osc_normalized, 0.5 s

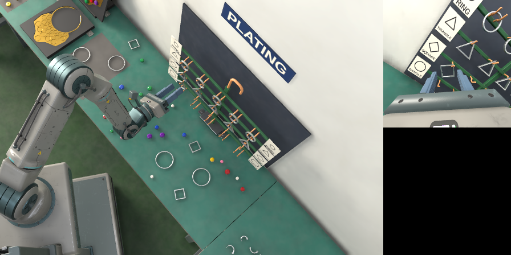R 358 -537 156, 49 -87 -2, -62 -36 70, 50. Base. Camera -181 -359 1485, 28 -15 -95, -21 -97 9

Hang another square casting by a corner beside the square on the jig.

[0.032, 0.238, 0.001, 0.501, -0.042, -0.005, 0.10, 0.000, 0.000, 0.000]
